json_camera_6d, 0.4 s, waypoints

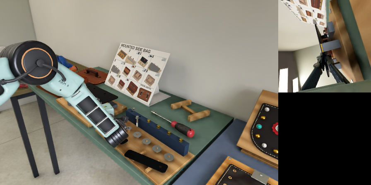R -202 45 867, -44 -36 82, -1 92 39, 3. Base. Camera 477, 2 -91 -41
{"arm": {"position": [-0.202, 0.045, 0.867], "rotation": [0.899, -0.168, 0.405, -0.006, 0.919, 0.394], "gripper": 0.003}, "base": [0.000, 0.000, 0.000]}

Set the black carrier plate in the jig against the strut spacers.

{"arm": {"position": [-0.203, 0.036, 0.864], "rotation": [0.899, -0.166, 0.406, -0.024, 0.906, 0.422], "gripper": 0.000}, "base": [0.000, 0.000, 0.000]}
